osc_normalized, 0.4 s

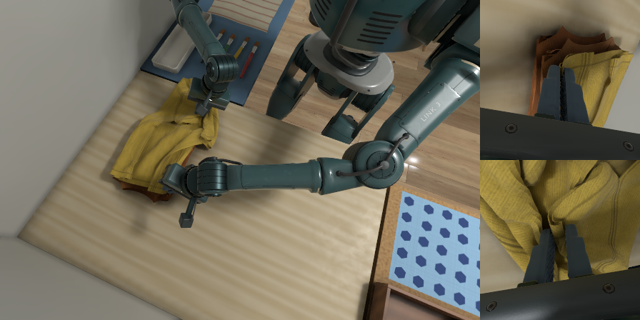R 392 -230 35, 23 -30 -93, 56 -74 38, 14. L 625 -102 65, 34 -55 -77, 26 -73 63, 3. Base. Camera 631 146 684, -29 -25 -93, -68 74 1

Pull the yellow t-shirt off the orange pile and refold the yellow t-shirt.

[-0.021, 0.031, 0.090, 0.015, 0.014, -0.023, 0.68, 0.000, 0.000, 0.000, 0.000, 0.000, 0.000, 1.00, 0.000, 0.000, 0.000]
